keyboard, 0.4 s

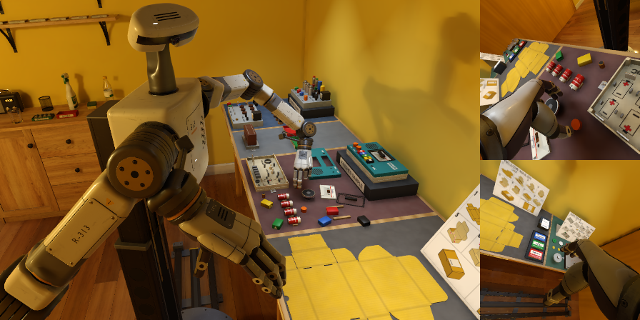R -24 400 377, 0 100 0, 99 0 -16, 96, tips 15 -12 123, 21 106 124, 4 106 125, -13 107 122, -28 104 102. L 216 834 1307, 0 100 0, 24 0 97, 68, tips 15 -5 125, 24 -89 125, 6 -88 125, -10 -40 66, -22 -39 59. Base. Camera 891, -2 48 88, 100 5 0

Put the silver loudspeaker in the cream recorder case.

L> d28 f5 s41 e6
